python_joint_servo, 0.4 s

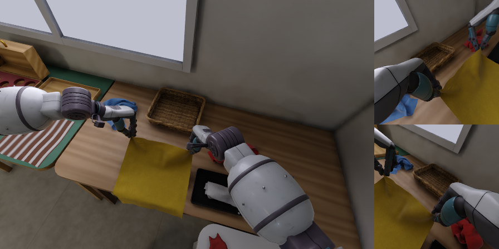R joints 112 44 -95 96 81 -47 29, 786 -87 103, -19 15 -97, 86 50 -9, 0, tips 20 51 153, 30 63 155, 6 59 154. L joints 89 57 -68 112 59 -60 50, 722 176 106, -10 -22 -97, -98 18 6, 0, tips 19 -51 153, 31 -64 155, 5 -61 153. Torso joints 410. Base. Camera 441 -191 777, 54 22 -81, 46 -88 7
right.servo_j([1.959, 0.768, -1.663, 1.668, 1.416, -0.812, 0.499])
right.gripper.move(0.000)
right.move_thumb(0.020, 0.051, 0.153)
right.move_index(0.030, 0.063, 0.155)
right.move_middle(0.006, 0.059, 0.154)
left.servo_j([1.549, 0.987, -1.181, 1.955, 1.023, -1.044, 0.870])
left.gripper.move(0.000)
left.move_thumb(0.019, -0.051, 0.153)
left.move_index(0.031, -0.064, 0.155)
left.move_middle(0.005, -0.061, 0.153)
torso.move(0.410)
base.move(0.000, 0.000, 0.000)

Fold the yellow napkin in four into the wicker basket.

right.servo_j([1.941, 0.727, -1.648, 1.593, 1.418, -0.792, 0.457])
right.move_thumb(0.023, 0.066, 0.147)
right.move_index(0.029, 0.051, 0.150)
right.move_middle(0.007, 0.055, 0.152)
left.servo_j([1.560, 0.962, -1.195, 1.889, 1.009, -1.009, 0.837])
left.move_thumb(0.023, -0.067, 0.147)
left.move_index(0.029, -0.050, 0.150)
left.move_middle(0.006, -0.059, 0.152)
